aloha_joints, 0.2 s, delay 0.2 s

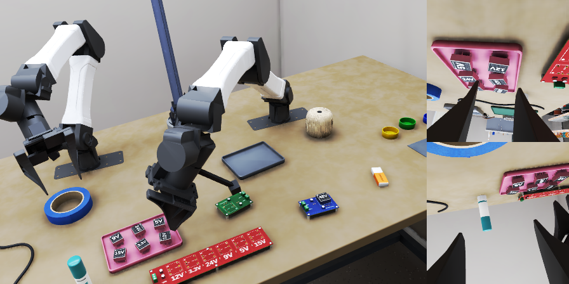R joints -28 -42 145 35 53 -32, 293 -326 117, 76 29 -58, -34 94 2, 75. L joints 40 53 46 56 60 -48, 448 -105 62, -4 -62 -78, 100 -8 2, 41. Camera 1052 -116 619, -83 16 -54, 26 96 -12
[0.706, 0.919, 0.797, 0.976, 1.051, -0.836, 0.55, -0.482, -0.741, 2.527, 0.608, 0.918, -0.557, 1.00]

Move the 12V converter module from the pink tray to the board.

[0.720, 0.949, 0.813, 0.885, 1.042, -0.790, 0.55, -0.482, -0.741, 2.527, 0.608, 0.918, -0.557, 1.00]
